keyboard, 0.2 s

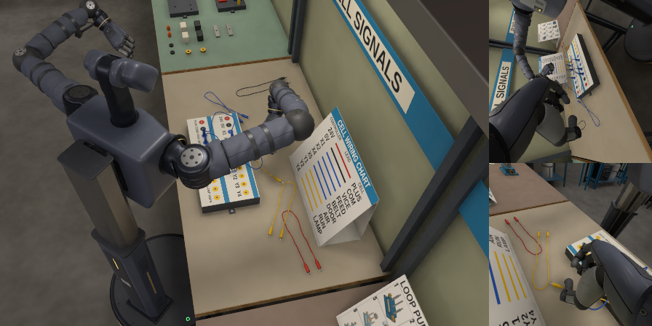R 137 1227 1014, 32 90 -28, -67 1 -74, 13, tips 17 27 106, 17 66 108, 6 44 74, -10 40 66, -21 39 60. L -446 1095 1406, 52 83 23, -45 3 89, 13, tips 18 -28 107, 17 -67 108, 6 -43 75, -10 -40 66, -22 -39 60. Base. Camera 1385, 1 79 61, 100 -1 0

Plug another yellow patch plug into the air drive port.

R> a3 f52 w1 k2 q1 l1
